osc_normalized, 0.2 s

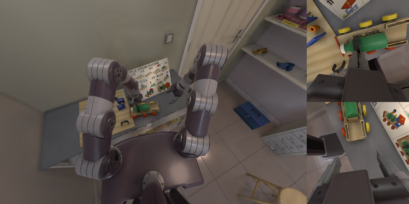R 426 -224 169, 2 49 -87, 100 -3 1, 94. L 431 33 142, -1 0 -100, -45 -90 0, 7. Base. Camera 10 -15 836, 51 -10 -85, -19 -98 0

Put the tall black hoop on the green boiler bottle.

[0.000, 0.000, 0.000, 0.000, 0.000, 0.000, -1.00, 0.001, 0.002, -0.018, 0.000, 0.000, 0.000, 0.90, 0.000, 0.000, 0.000]
